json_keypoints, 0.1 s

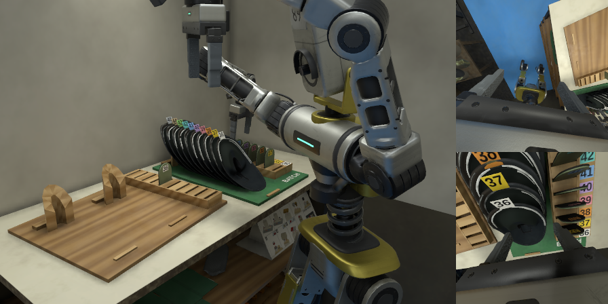R 24 -614 204, 5 -9 -99, -85 -53 0, 84. L 395 84 532, 0 0 -100, 0 -100 0, 110. Base. Camera 618 788 628, -34 -89 -31, -93 36 1
{"right": {"points": [17.3, -603.4, 323.6, 67.6, -587.2, 204.1, -20.6, -641.6, 204.5]}, "left": {"points": [394.9, 84.5, 651.7, 395.0, 19.4, 531.7, 394.9, 149.4, 531.6]}, "base": [0.0, 0.0, 0.000]}

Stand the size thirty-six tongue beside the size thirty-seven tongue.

{"right": {"points": [67.0, -600.2, 340.6, 117.0, -583.1, 221.1, 29.8, -639.1, 221.5]}, "left": {"points": [394.9, 84.6, 651.6, 395.0, 19.4, 531.8, 394.9, 149.4, 531.5]}}
